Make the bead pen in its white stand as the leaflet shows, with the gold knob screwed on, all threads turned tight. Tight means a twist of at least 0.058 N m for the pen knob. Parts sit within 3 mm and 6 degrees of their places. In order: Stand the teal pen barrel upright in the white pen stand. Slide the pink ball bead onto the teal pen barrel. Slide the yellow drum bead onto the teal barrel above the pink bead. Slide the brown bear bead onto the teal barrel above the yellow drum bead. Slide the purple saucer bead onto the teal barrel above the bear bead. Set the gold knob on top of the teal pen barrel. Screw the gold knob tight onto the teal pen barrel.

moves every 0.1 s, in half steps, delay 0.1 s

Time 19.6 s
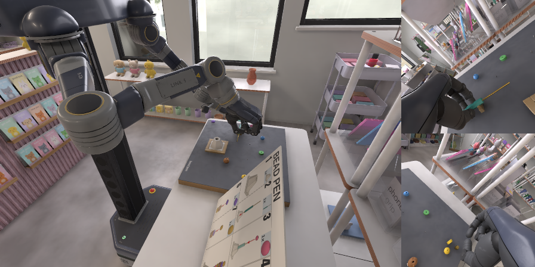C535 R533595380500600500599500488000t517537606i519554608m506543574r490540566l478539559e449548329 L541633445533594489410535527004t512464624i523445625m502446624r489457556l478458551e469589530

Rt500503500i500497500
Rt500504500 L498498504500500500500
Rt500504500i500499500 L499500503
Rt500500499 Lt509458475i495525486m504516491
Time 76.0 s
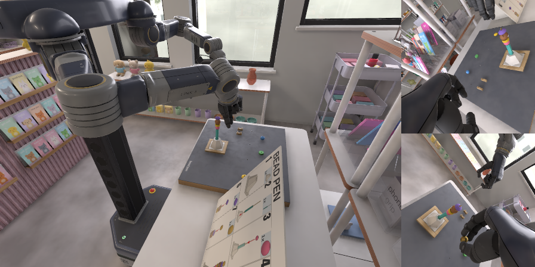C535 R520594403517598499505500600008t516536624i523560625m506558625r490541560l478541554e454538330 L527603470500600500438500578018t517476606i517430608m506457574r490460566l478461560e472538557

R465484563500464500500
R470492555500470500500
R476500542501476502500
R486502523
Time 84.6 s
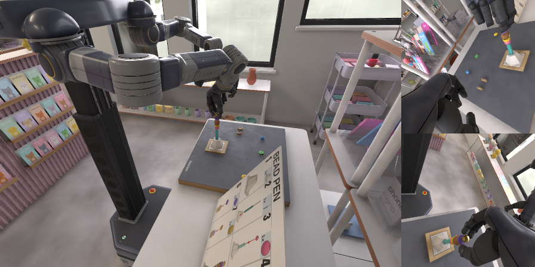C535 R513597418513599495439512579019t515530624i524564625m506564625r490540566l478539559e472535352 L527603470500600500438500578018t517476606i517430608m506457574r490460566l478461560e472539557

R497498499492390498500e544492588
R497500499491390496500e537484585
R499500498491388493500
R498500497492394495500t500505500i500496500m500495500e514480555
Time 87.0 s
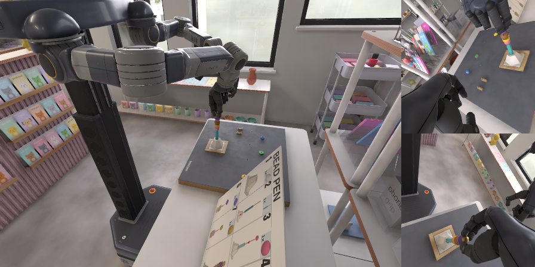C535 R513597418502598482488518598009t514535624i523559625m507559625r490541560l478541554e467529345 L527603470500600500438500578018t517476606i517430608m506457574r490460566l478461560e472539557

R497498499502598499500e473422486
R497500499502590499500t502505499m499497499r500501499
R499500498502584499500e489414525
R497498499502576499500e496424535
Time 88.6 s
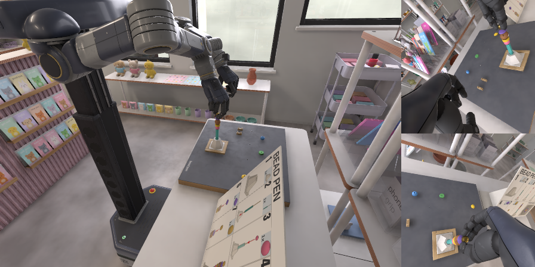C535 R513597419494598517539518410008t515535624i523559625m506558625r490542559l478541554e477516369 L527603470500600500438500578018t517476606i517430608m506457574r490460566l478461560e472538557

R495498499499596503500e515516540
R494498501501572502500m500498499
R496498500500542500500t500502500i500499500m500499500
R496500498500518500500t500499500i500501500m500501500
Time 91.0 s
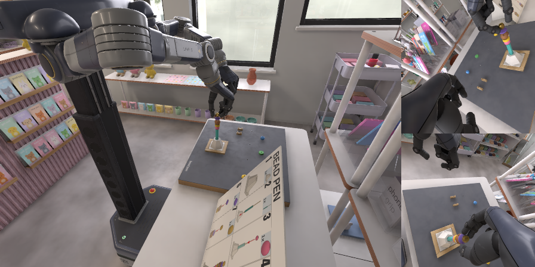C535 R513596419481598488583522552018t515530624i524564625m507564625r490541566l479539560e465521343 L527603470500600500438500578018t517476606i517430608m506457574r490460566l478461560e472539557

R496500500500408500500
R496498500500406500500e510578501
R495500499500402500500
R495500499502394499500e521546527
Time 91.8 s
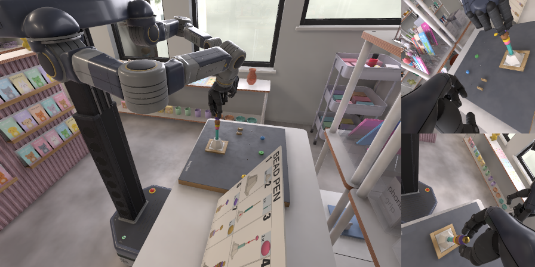C535 R513597418511598482451521584018t515530624i524563625m507564625r490541566l479539560e473540353 L527604470500600500438500578018t517476606i517430608m506457574r490460566l478461560e472539557

R498498497501388502500
R497498495501388502500e529482564
R495500496501390502500
R500498496500390500500e518486552 Le502502499
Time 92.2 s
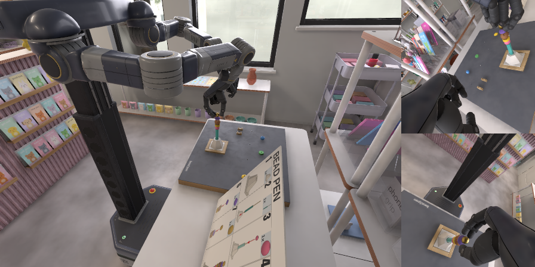C535 R513597419519598497404519519018t515530624i524563625m507564625r490541566l479539560e479536366 L527603470500600500438500578018t517476606i517430608m506457574r490460566l478461560e472539557

R501500497498402501500t500505500i500496500m500495500
R499500498497424502500
R496500498499452503500t500505500i500495500m500495500e504488519
R498498497500480500500t500503499i500499499m500499499 Le505496497
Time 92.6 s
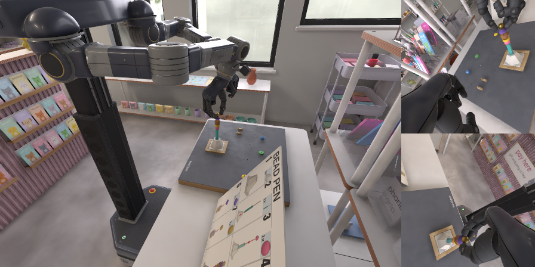C535 R513597419516598508412518456011t515534625i524560625m507560625r490541566l479539560e481534372 L527603470500600500438500578018t517476606i517430608m506457574r490460566l478461560e472539557

Rt501505498i500499499m499498498r500500498l500501498
R497500499500500500500m499498499r500500497l501500497
Ri500497500m500497499l501500497
Rr500500497l501500498
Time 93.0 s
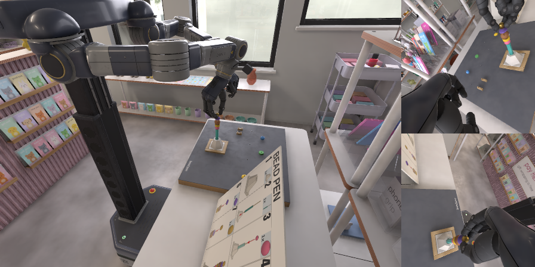C535 R513597419515598509414517451009t515536624i524560625m506559625r490541564l479539557e481533372 L527603470500600500438500578018t517476606i517430608m506457574r490460566l478461560e472538557

Rt500504499r500500497l500501498
hold
Ri499498499r499501498l500501498
R497498499499514498500
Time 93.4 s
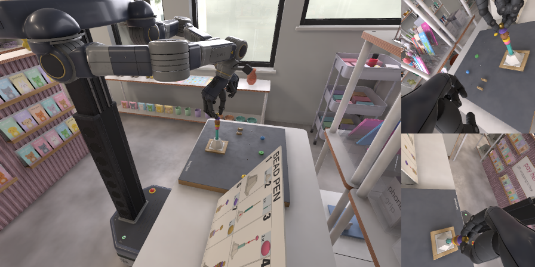C535 R513597419515598509414517451009t515535624i524559625m507559625r490541561l479540555e481533372 L527603470500600500438500578018t517476606i517430608m506457574r490460566l478461560e472538557

R496498500499538498500
R496500500500566500500
R496500500502592499500e493514469
R497500499502606499500
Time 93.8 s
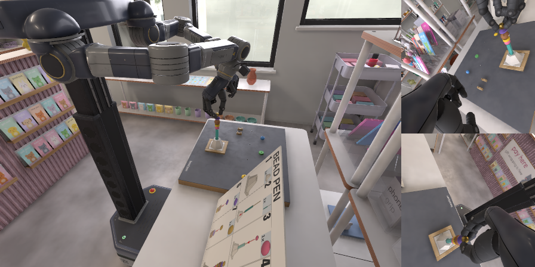C535 R513597419517598502403518486009t515535624i524559625m507559625r490541560l479541554e480536369 L527603470500600500438500578018t517476606i517430608m506457574r490460566l478461560e472538557

R496498498500610500500t500505499r500500499e482514448
R497498499500610500500
R497498499502610499500t501505499e470508434
R497498499502612499500
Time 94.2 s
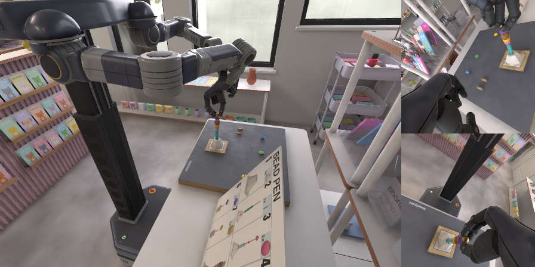C535 R513597419514598488424518563009t514535624i524559625m507559625r490541559l479540554e474538355 L527603470500600500438500578018t517476606i517430608m506457574r490460566l478461560e472538557

R497500499502612499500e460498433
R499500498502610499500
R499498498502606499500e466476451
R499498498502602499500e472454465
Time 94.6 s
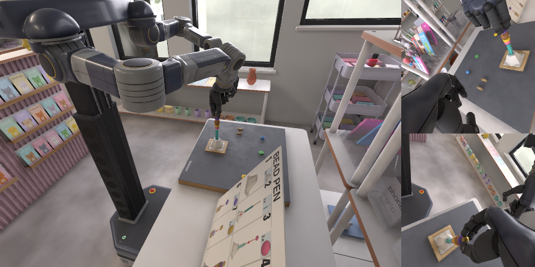C535 R513597419501598482497518598009t514535624i524559625m507559625r490541559l479540554e466536343 L527603470500600500438500578018t517476606i517430608m506457574r490460566l478461560e472538557

R499498498500596500500e478432478
R497500499500590500500
R497500499502586499500
R497498499502584499500e502440520
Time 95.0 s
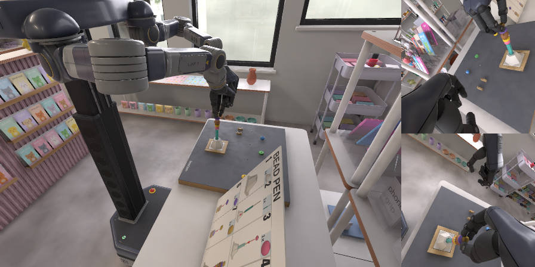C535 R513597419489598486562518576009t514535624i524559625m507559625r490541559l479540554e463522341 L527603470500600500438500578018t517476606i517430608m506457574r490460566l478461560e472538557

R496498498500582500500e509434534
R496500498500582500500e514440547
R499500498500584500500
R499498498500592500500e525478550
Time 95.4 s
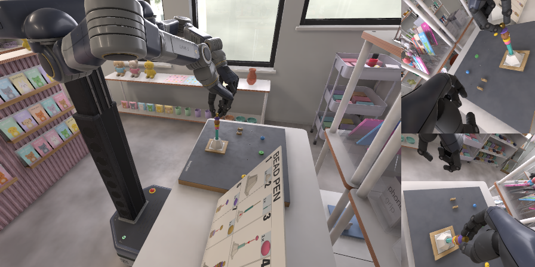C535 R513597419483598495595517526009t514535624i524559625m507559625r490541559l479540554e466510349 L527603470500600500438500578018t517476606i517430608m506457574r490460566l478461560e472538557

R496498498500602500500
R498500497500608500500e534496564
R496500498500612500500
R496498498500612500500e532514565
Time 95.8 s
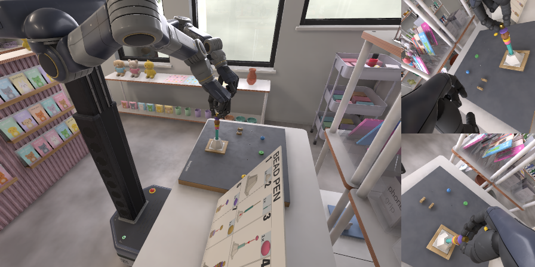C535 R513597419485598509586517452009t514535624i524559625m507559625r490541559l479540554e472509362 L527603470500600500438500578018t517476606i517430608m506457574r490460566l478461560e472538557

R495500499500612500500e527516561
R495500499500612500500
R495498499500612500500e522530545
R495498499501596502500
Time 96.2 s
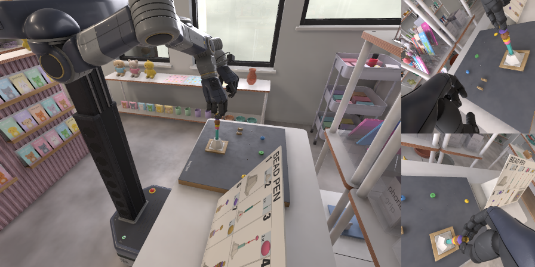C535 R513597419497599517521517404009t514535624i524559625m507559625r490541559l479540554e477513373 L527603470500600500438500578018t517476606i517430608m506457574r490460566l478461560e472538557

R495500499501572502500e511520522
R495500499500546500500t501502500i500499500m500499500
R497498499500522500500t500499500i500501500m500501500
Rt500498500i500502500m500502500
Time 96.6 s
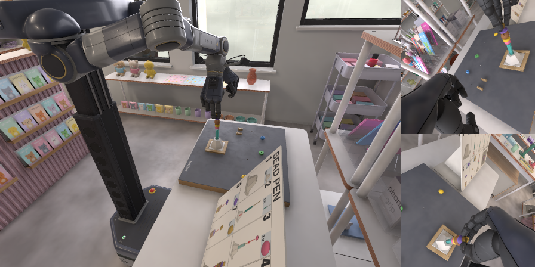C535 R513597419505599516474517405009t514535624i524559625m507559625r490541559l479540554e479516376 L527603470500600500438500578018t517476606i517430608m506457574r490460566l478461560e472538557

Rt500497500i500503500m500503500
Rt500497500i500503500m500503500
Rt500497500r500500501l500500501
Rr500500502l500500502
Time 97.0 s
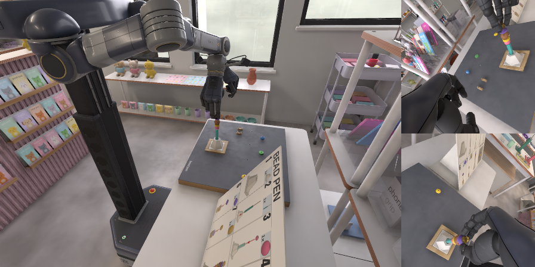C535 R513597419505598517472517405016t514532624i524563625m507563625r490541559l479540554e479516376 L527603470500600500438500578018t517476606i517430608m506457574r490460566l478461560e472538557

R496500498502486499500l500500503
R498500497502464499500t501499500r500500502
R498500497502434499500r500500502e491482482
R498498497503408501500r500500502l500500502
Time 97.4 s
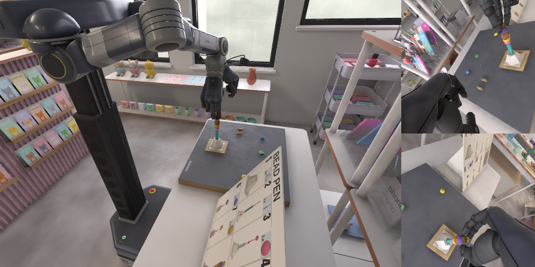C535 R513597419502598518491518402018t515530624i524563625m507563625r490541562l478540557e478514374 L527603470500600500438500578018t517476606i517430608m506457574r490460566l478461560e472538557

R499498498503394501500r500500502e481478457
R499498498503390501500r500500502e477476453
R499500498503388501500r500500502l501499501
R500498500501388502500e473494439
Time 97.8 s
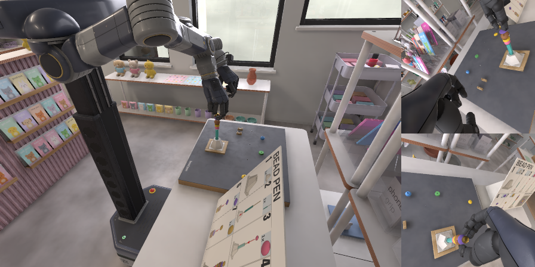C535 R513597419486598515565520426018t515530624i524563625m507563625r490541564l478540558e473510363 L527603470500600500438500578018t517476606i517430608m506457574r490460566l478461560e472538557

R498498501501390502500r500499501
R497498502501390502500l500499501e471508440
R497500502501394502500
R498498501501402502500e478526452
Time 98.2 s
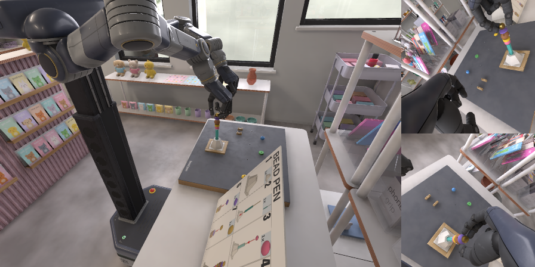C535 R513597419478598499598522499018t515530624i524563625m507563625r490540566l479539560e467512351 L527603470500600500438500578018t517476606i517430608m506457574r490460566l478461560e472538557

R497498499500408500500
R497500499502410499500e489544467
R496500500500410500500
R496500500500408500500
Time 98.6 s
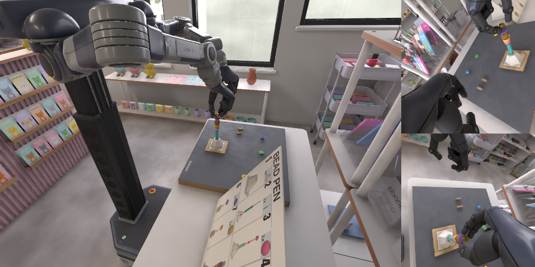C535 R513597418483597485575523563018t515530624i524563625m507563625r490540566l478539560e465520343 L527603470500600500438500578018t517476606i517430608m506457574r490460566l478461560e472538557

R496500500500404500500
R496500498500400500500
R495500499502394499500
R495500499502390499500e530534538
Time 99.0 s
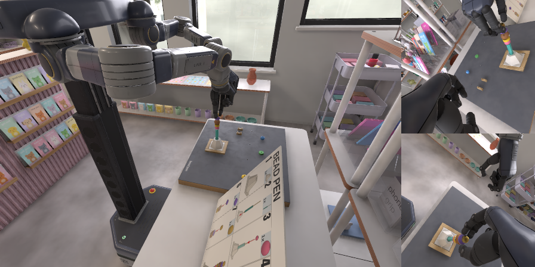C535 R513597418497597478513523597018t515530624i524563625m507563625r490540566l478539560e467535344 L527603470500600500438500578018t517476606i517430608m506457574r490460566l478461560e472538557

R495498499500388500500
R495498499500388500500e538512559
R496500498501388502500
R497498495501388502500e532496565
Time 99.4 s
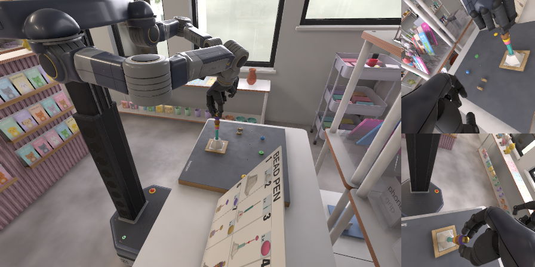C535 R513597418514598484436521574018t515530624i524563625m507563625r490540566l478539560e475538356 L527604470500600500438500578018t517476606i517430608m506457574r490460566l478461560e472539557

R497498495501388502500
R497500495500388500500e524486560
R498502497498390501500
R499498498499400503500t500505500i500496500m500495500
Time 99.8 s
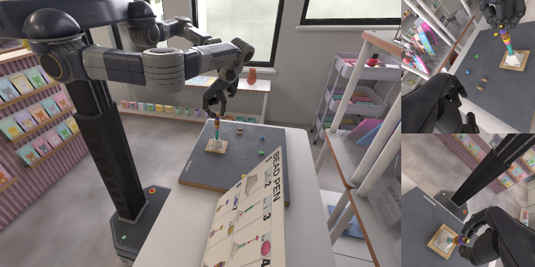C535 R513597419520598500402520500018t515530624i524563625m507563625r490540566l478539560e479535368 L527603470500600500438500578018t517476606i517430608m506457574r490460566l478461560e472538557

R499500498498422504500e509490534
R498500497498450501500i500496500m500495500
R498500497500476500500i500499500m500499500l501500499
Rt500504499i499499500m499499499r500501498l501501498
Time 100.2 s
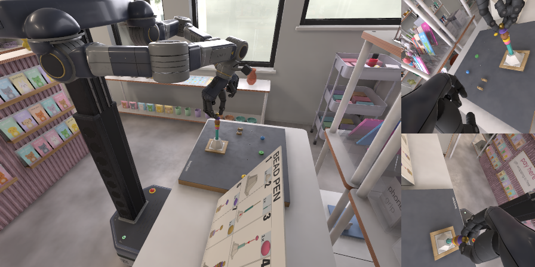C535 R513597419515598509414518452010t515534624i524559625m507559626r490540566l478539560e481534372 L527603470500600500438500578018t517476606i517430608m506457574r490460566l478461560e472538557

R497498499r500500497l501500497
Rt500505499i500498500m500497499r500500497
Rt500504499i500497499r500500497l500500498
R497500499500504500500t500503499r500501498l500501498
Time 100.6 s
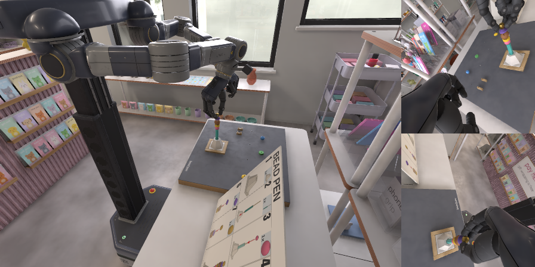C535 R513597419515598509415518451009t515535624i524560626m506559625r490540563l479539557e481534372 L527603470500600500438500578018t517476606i517430608m506457574r490460566l478461560e472538557

R496500500500522500500
R496498500500546500500t500504499r500501499e500504496 Le503500498
R497498499499574498500
R497498499499598498500e492512467
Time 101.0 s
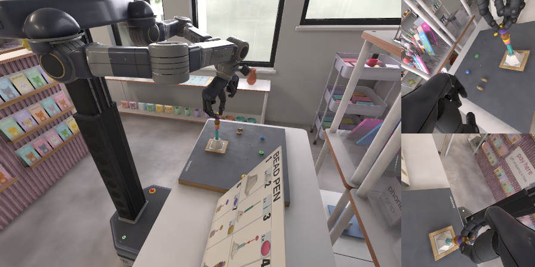C535 R513597419517598504405518474009t515534624i524559625m507559625r490541561l479540555e480535370 L527603470500600500438500578018t517476606i517430608m506457574r490460566l478461560e472538557

R497500499502608499500
R497498499502610499500t501505499l500500499e480518444
R497498499502612499500r500500499e473508435
R497500499502612499500
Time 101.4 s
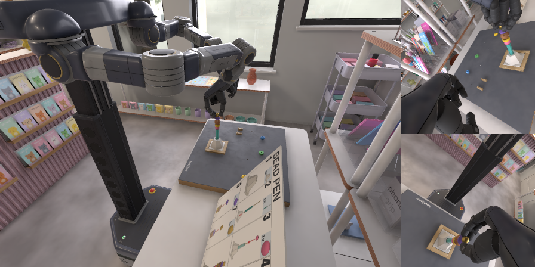C535 R513597419515598490416518551009t515535624i524559625m507559625r490541561l479540555e476538358 L527603470500600500438500578018t517476606i517430608m506457574r490460566l478461560e472538557

R497500499500610500500r500501499l500501499e462502432
R497498499502610499500
R499498498502608499500e461482442
R499500498502606499500
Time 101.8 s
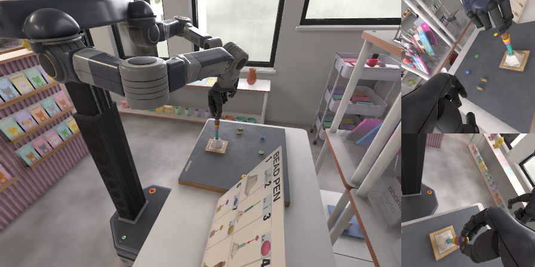C535 R513597419503598482483518597009t515535624i524559625m507559625r490542560l478541554e467536344 L527603470500600500438500578018t517476606i517430608m506457574r490460566l478461560e472538557

R499498498502600499500e473442470
R497498499502594499500
R497500499500588500500e490428503
R497498499500586500500
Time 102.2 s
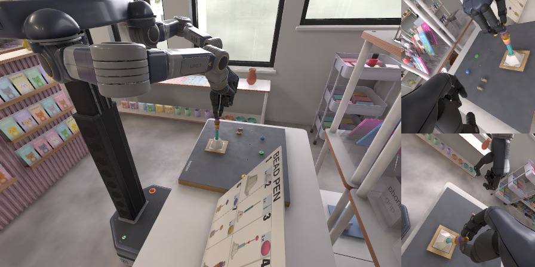C535 R513597419491598485553518583009t515535624i524559625m507559625r490542560l478541554e463522341 L527603470500600500438500578018t517476606i517430608m506457574r490460566l478461560e472538557

R498498497500584500500
R497500499500584500500e512482521
R497498499500590500500
R498498497502596499500
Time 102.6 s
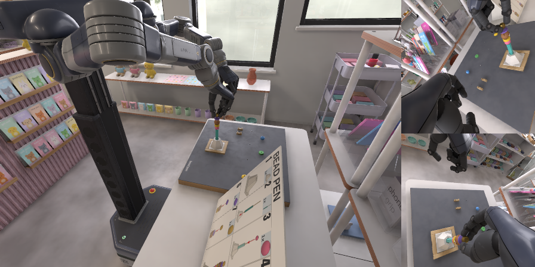C535 R513597419483598493592518534009t515535624i524559625m507559625r490542560l478541554e465515346 L527603470500600500438500578018t517476606i517430608m506457574r490460566l478461560e472538557

R498500497499602498500e531482556
R497500499499608498500
R497498499500612500500e537500569
R496498498500614500500
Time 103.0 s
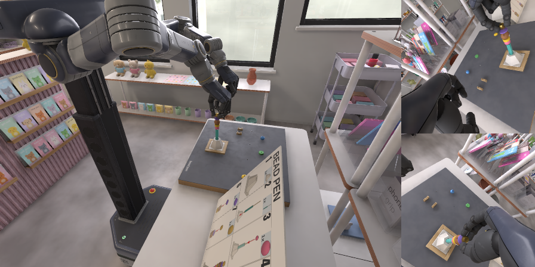C535 R513597419485599507590517459009t515535624i524559625m507559625r490542560l478541554e472513359 L527603470500600500438500578018t517476606i517430608m506457574r490460566l478461560e472538557

R496498498500612500500t502505499r500500499e531518563
R495500499501612502500
R493500497499612503500e523526549
R493500500499604503500
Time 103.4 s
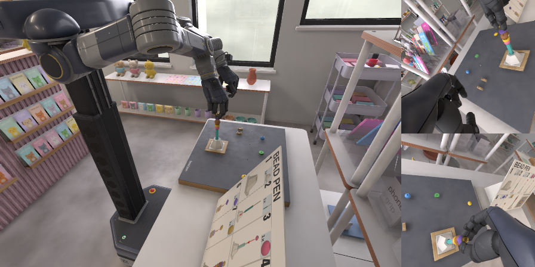C535 R513597419496598517528517406008t515535625i524559625m507559625r490542559l478541554e478517371 L527603470500600500438500578018t517476606i517430608m506457574r490460566l478461560e472538557

R495500499500584500500
R495500499500558500500t501503499e507516515
R495498499500530500500t500501500i500499500m500499500
R497498499500510500500t500499500i500501500m500501500
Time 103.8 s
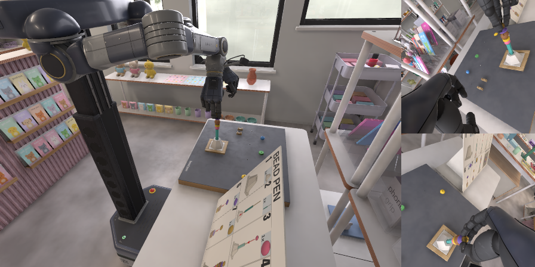C535 R513597419505599516474517405009t515535625i524559625m507559625r490542559l478541554e480521374 L527603470500600500438500578018t517476606i517430608m506457574r490460566l478461560e472538557

Rt500498500i500503500m500503500
Rt500496500i500504500m500504500
Rt500496500i500504500m500504500
Ri500502500r500499501l500499501
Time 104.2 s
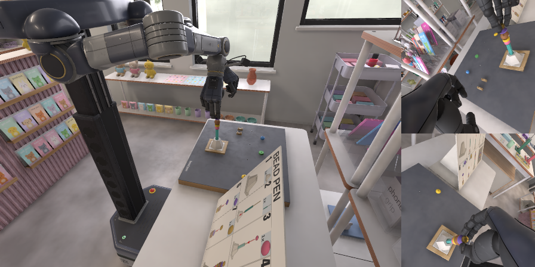C535 R513597419505599516472517405015t515532625i524562625m507562626r490542559l478541554e480521375 L527603470500600500438500578018t517476606i517430608m506457574r490460566l478461560e472538557

R496500498502494499500r500498503l500500502
R498500497503474501500r500498504l500500502
R498498497504446500500r500498503l500500502e493488481
R498498497504418500500r500500502e487476471
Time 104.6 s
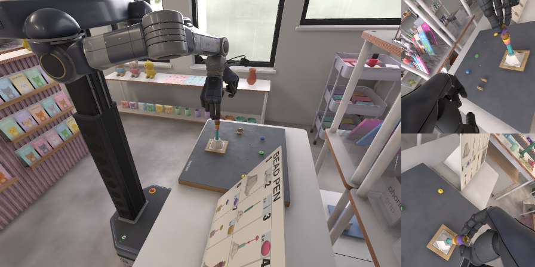C535 R513597419502598518486518403019t515530625i524564625m507564626r490540562l478541556e479520372 L527603470500600500438500578018t517476606i517430608m506457574r490460566l478461560e472538557

R498500497503398501500r500500502l500500502
R499498498503390501500r500501503l501499503e478478452
R500498500503388501500
R500498500503388501500e472490442
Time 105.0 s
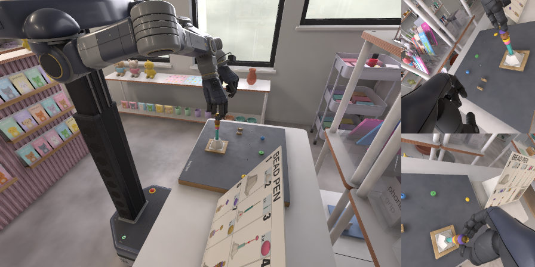C535 R513597419488598517558521421019t515530625i524564625m507564626r490540565l479540558e474515362 L527603470500600500438500578018t517476606i517430608m506457574r490460566l478461560e472538557

R498498501503390501500
R497498499501390502500e469506441
R497500499501392502500
R497500502502398499500e474520453
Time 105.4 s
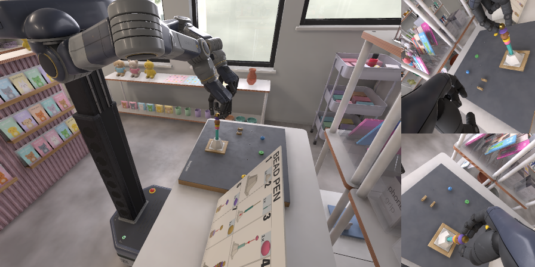C535 R513597418477597502597523491019t515530625i524564625m507564626r490540566l479539559e468516349 L527603470500600500438500578018t517476606i517430608m506457574r490460566l478461560e472538557

R497498502502404499500
R498498501500408500500
R497500499500408500500e494548478
R496500500500406500500
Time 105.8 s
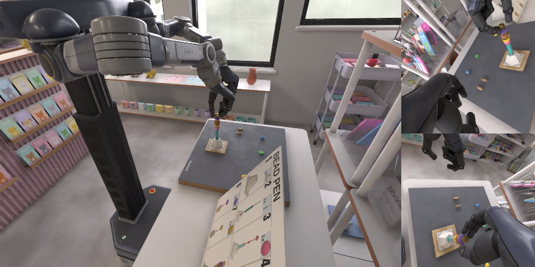C535 R513597419482597487578523558019t515530625i524564625m507564626r490540566l479539559e465524342 L527603470500600500438500578018t517476606i517430608m506457574r490460566l478461560e472538557

R496498500502404499500e503568493
R495498499502402499500
R495500499500396500500
R495500499500390500500
